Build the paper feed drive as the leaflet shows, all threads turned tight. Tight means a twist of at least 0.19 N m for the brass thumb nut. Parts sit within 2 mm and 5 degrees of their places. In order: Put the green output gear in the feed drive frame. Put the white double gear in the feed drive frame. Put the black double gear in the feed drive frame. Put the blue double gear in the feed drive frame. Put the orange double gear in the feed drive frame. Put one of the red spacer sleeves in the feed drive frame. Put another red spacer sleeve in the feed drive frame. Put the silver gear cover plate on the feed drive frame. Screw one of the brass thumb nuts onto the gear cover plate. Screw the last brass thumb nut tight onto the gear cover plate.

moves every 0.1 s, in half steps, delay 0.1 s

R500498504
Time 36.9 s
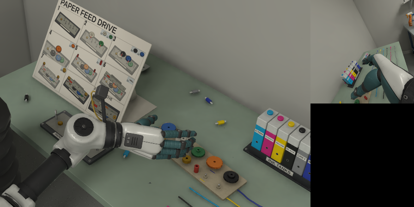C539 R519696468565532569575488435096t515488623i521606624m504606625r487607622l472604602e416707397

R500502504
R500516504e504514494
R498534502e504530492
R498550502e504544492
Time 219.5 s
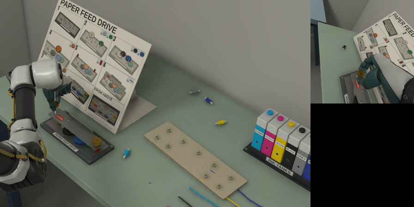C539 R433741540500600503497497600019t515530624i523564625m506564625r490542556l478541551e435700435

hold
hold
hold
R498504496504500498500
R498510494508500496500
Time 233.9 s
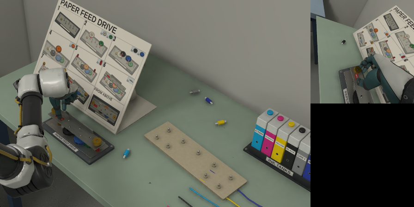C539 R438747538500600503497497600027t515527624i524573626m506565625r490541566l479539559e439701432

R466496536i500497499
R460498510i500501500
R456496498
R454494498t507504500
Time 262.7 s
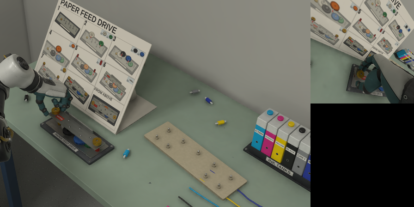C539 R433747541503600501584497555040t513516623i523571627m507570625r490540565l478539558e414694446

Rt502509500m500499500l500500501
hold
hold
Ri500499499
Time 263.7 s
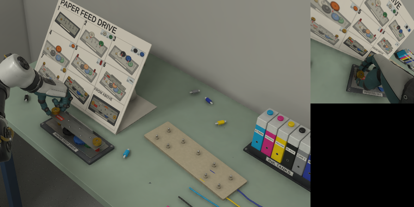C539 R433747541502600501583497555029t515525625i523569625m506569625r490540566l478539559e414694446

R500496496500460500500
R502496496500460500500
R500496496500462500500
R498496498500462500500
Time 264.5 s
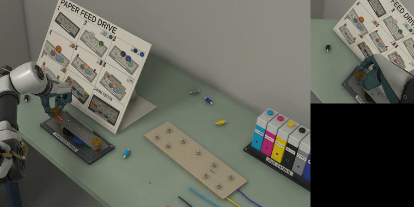C539 R433747541502600502543497590027t515525625i524568625m506568625r490540566l478539559e423700437

R500496496500462500500
R500496498500460500500
R500496498500460500500
R500496498500460500500
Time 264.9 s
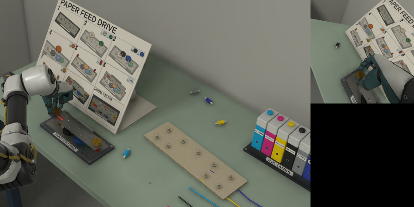C539 R433747541500600503518497598027t515525625i524568625m506568625r490540566l478539559e429701435

R500496498500462500500
R500496498500464500500
R498496498500476502500
hold
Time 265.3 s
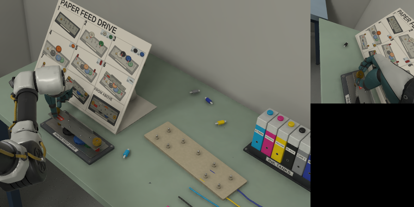C539 R434747541500600502492498600027t515525625i524568625m506568625r490540566l478539559e434700435

hold
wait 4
R500496496
R500496494502500498500t500506500i500495500m500495500
hold
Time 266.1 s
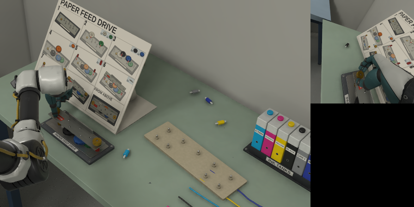C539 R434747541499600502490498599027t515525625i524568625m506568625r490540566l478539559e435700436

Rt500506500i500494500m500495500
Rt500502499i499499500m499500500
Rt501513496i499494498m500495498r500500499l501500499
Rt502524491i498489496m499490495r500500497l501500497
R498496498500502500500t503532487i498484494m499486493
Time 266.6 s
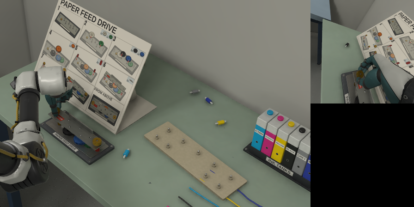C539 R434747540500600503490497599019t515529624i524563625m506563625r490540565l479539559e435700435

R498496498500516500500m499487494r500500497
R498496498500530500500r500500497l500500498
R498496500500538500500l501500498
R498496500500540500500r500500497l501501498
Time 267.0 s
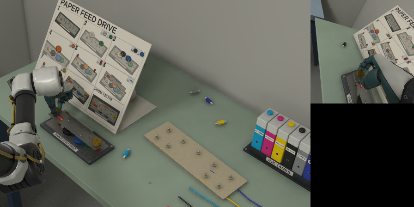C539 R434747540500600503504497600016t513531624i525562625m505562624r490540561l479540556e434701434

R498494500500540500500t506530488r500500497l500501498
R500496498500540498500
R500496498500542498500t510530488i496487495m500486494r500501498l500500498
R500494498500542498500
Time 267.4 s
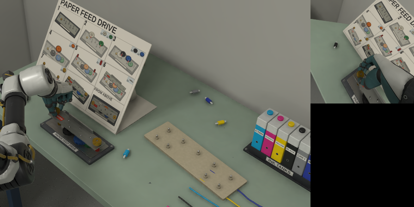C539 R433747540501600502531497595015t509532624i525561625m505563624r490540559l479541553e428701435

R500494498500540500500t512529488r500501498l500501498
R500494498500538500500
R500494498502526500500t514530488r499501499
hold
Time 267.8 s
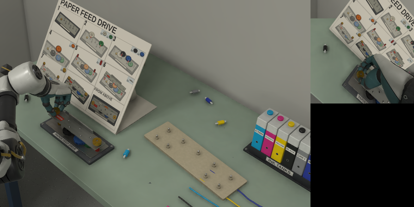C539 R434747540501600502555498584015t509532624i524562625m505561624r490541557l478541551e422700437

Ri497484494m500489495r499502499
hold
Rt514530487
R496496500500508500500
R496496500500524500500
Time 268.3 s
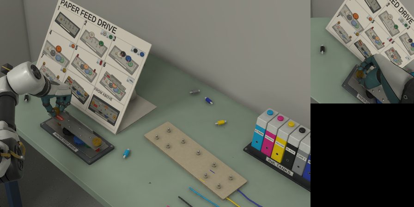C539 R434747540502600503556497582015t510532624i524563625m505560624r490543556l478542551e422700438

R496494500500536500500
R494494502500540500500t515530487
R494494502500532500500
R494494502500518500500t518530487i497483493
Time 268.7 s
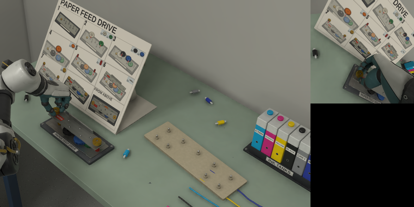C539 R434747540502600502572497570014t509532623i524563625m505560624r490543556l478542551e418698441

Ri497482493m500493497
hold
hold
R498498500500500500500
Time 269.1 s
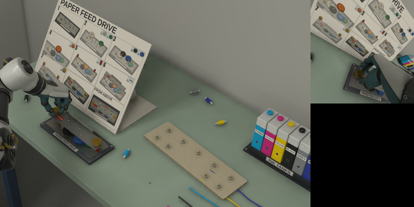C539 R434747540503600501577497564012t510533623i524563625m505557623r490543556l478542551e417697442

hold
Rt517529486i496481492m500497498
Rt516529487i496480492m501500500
hold
hold
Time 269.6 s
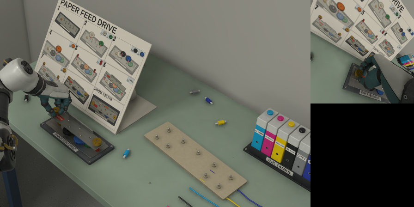C539 R435748539503600501577497564011t513534623i524564625m506554622r490543556l478542551e417697442

R494496506t512522491i497484494
R490494508t504508498i499494499
R488494510502500502500t500499500i500501500m500501500
R488494510t500497500i500503500m500503500
Rt501496500i500505500m500505500
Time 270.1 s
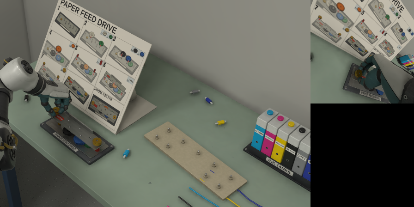C539 R435747539503600501577497564014t511531624i523565626m506555622r490543556l478542551e417697442

Rt504494500i500506500m500511502r500498504l500499504
Rt505494501i500502500m501514504r500499504l500499503
Rt503497501i500499500m501516505r500498507l501498506
Rl501499503
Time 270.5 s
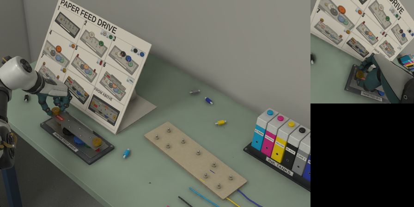C539 R433747541502600502577497564029t515525624i523570626m506567624r490542559l478541554e416696443

Rm500501500r500500503l500500503
Rm500497500r500500502l500500502
Rr500500502
R500496496500498500500t500501500i500499500m500499500r500499503l501499502
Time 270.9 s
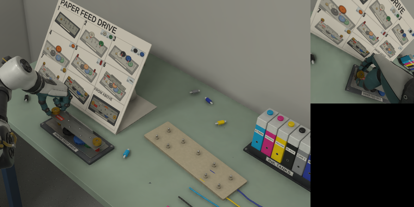C539 R433747541502600502577497564029t515525624i523568626m506570626r490541564l478540558e416696443

R498496498500484500500m500498500r500500502
R498496498500470500500
R500496496500462500500
R500496496502460500500
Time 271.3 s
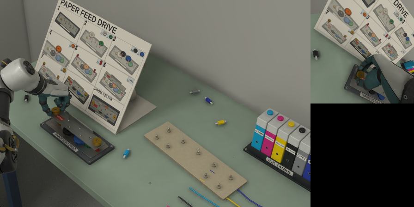C539 R433747541502600502568497574027t515526624i523567626m506568626r490540566l479539560e418698441

R500496496502460500500
R498496498500460500500
R498496498500460500500
R498496498500460500500
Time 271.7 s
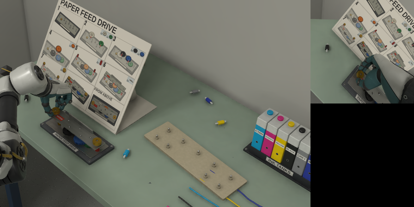C539 R433747541502600502545497589027t515526624i523567626m506568626r490540566l479539560e423701437

R500496498500460500500
R498496498500460500500
R500496496500460500500
R498494496500464502500
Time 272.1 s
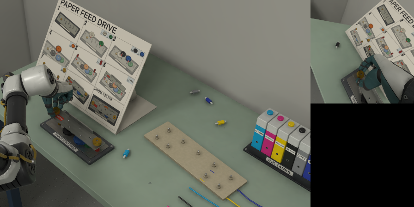C539 R433747541501600503518497598027t515526624i523567626m506568626r490540566l479539560e429701435

R500496496500476500500
hold
hold
hold
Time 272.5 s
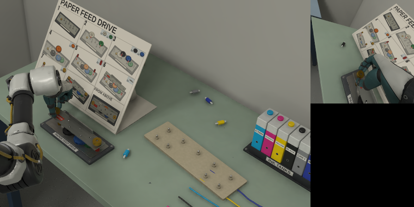C539 R433747540501600503504497600027t515526624i523567626m506568626r490540566l479539560e432701435

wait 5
Rt500505500i500494500m500494500
hold
Rt500505500i500494500m500494500
Rt500505499i500497499m500496498
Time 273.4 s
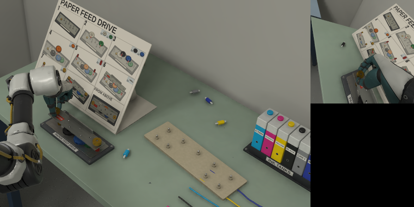C539 R433747541501600503505497600020t515528625i524563626m506564626r490540566l479539560e432701435

Rt501517495i499492497m500491496r500500497l500501498
Rt503528489i498487495m499487493l501500497
R498496498500502500500t503531487i498485494m499485493r500500497l501500497
R498496498500514500500t502527489i498486495r500500497l501501497
R498494500502530500500t501521493i498488497m500489496r500500497l501501497
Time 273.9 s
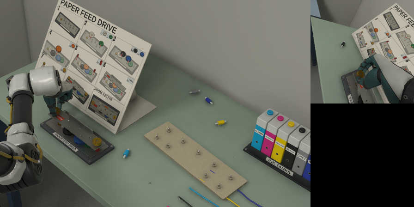C539 R433747540501600502506498600017t516531624i524562625m506563625r490540563l479539557e432701435

R498494500502538500500r500500497
R498496498500540500500t503521493r500501497l500500498
R500496498500540500500t505522492i498490496m499488495l500500498
R500496498500538500500t507525491i497489496m499486494r500501497l500500498
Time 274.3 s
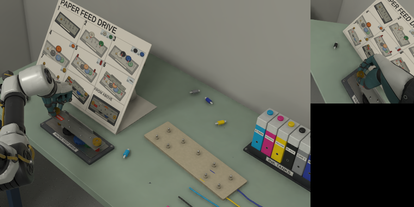C539 R433747541501600503534497594017t511530624i524561625m506563626r490541559l479540553e426701435

R500496498500526500500t509528489i497488495m499484493l500501498
Rt511531487i497487494m500483492r500501498
hold
Rt512531487i497487495r500501499l500501499
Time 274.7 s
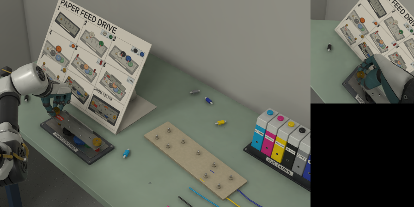C539 R433747541501600503544497590016t510531624i524560625m507564626r490542557l478541551e424701436

Rt513531487
R500494498500508498500
R500496498500518498500
R500496498500528500500
R502496496500530500500t514531487i497486495r499501500
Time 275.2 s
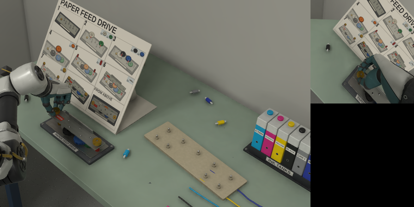C539 R433747541502600502548497587016t511531624i524561625m508563626r490542556l478542551e423701437

R502496496500524500500
R500496496500514500500
Rt515531486i496485494m497482491
hold
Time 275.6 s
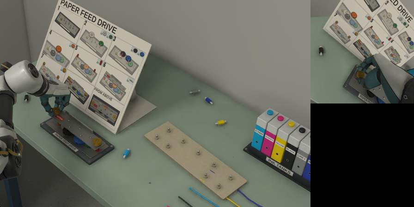C539 R433747541502600502561497579017t511531624i525561625m508564626r490543556l478542551e420699439

hold
Rt508516495i498492497m501492497
Rt499500500i500499500m502501501
Rt499497500i500501500m502504501
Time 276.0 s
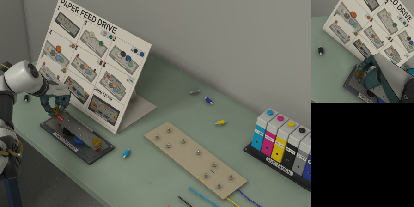C539 R433747540502600502561497579016t513531624i525562625m505562625r489543556l478542551e420700439

R500496498t499496500i500503500m501505500
Rt501495500i499505500m501507500r500499502l500499501
Rt503496500i499505499m500504499r500498505l501498505
Rt503498501i499503500m500501500r500499504l500499504
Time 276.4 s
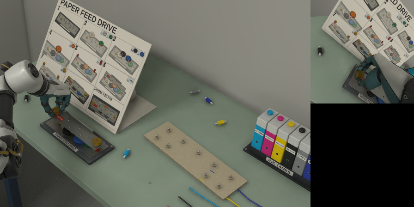C539 R434747540502600502562497579025t511526624i525565625m507567626r490543557l478542551e420699439

Rt502500500i499501500r501497504l501498504
Rt501501500r501498504l501499504
Rl501499504
Rr500500502
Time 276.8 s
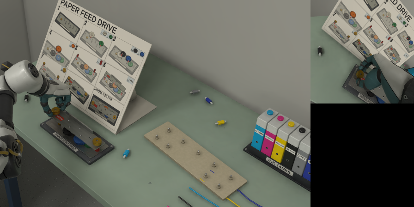C539 R434747540502600502562497578029t514525624i524568625m507569626r490540562l479539556e420699439

Rr500500502
R498494498l500500501
Rr500501501
hold
hold
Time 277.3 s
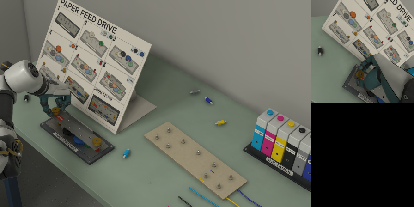C539 R434747540502600502562497578029t514525624i524568625m507569626r491540566l479539560e420699439

Ri500501500
R498492498
R498474498
R498454496500500498500t501494500i500506500m500506500
R498444494494492492500
R494446492488482486500
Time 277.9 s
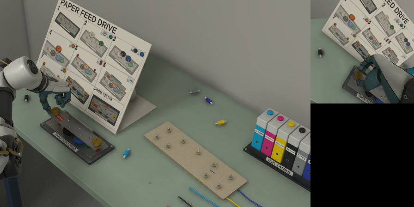C539 R433743540502600502562497578031t515524624i524570625m507570626r491540566l479539560e420699439

R492450490486476482500t500498500
R490454486486476480500
R488454482486476478500
R486452478486476480500
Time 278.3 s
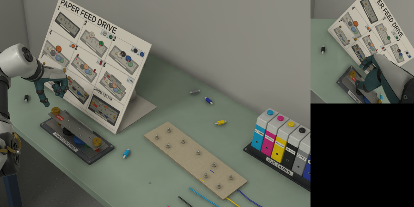C539 R433732538516599494548498588041t515519624i524575625m507574626r491540566l479539560e418698440

R486438468490484488500
R486426460
R490444468
hold
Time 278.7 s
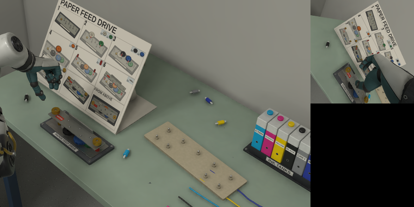C539 R431722533524597490540500592041t515519624i524575625m507574626r491540566l479539560e417699439

R498496496
hold
hold
R498496498500500498500
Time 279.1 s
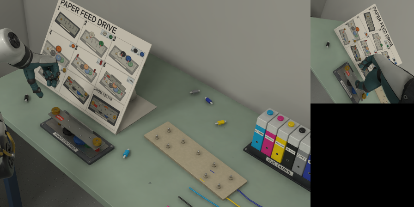C539 R430719531523597490540500592041t515519624i524575625m507574626r491540566l479539560e416699439

hold
hold
hold
hold
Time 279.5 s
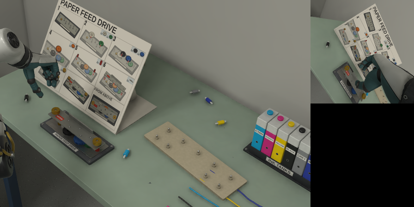C539 R430719531524596490540500592041t515519624i524575625m507574626r491540566l479539560e416699439

hold
hold
hold
hold
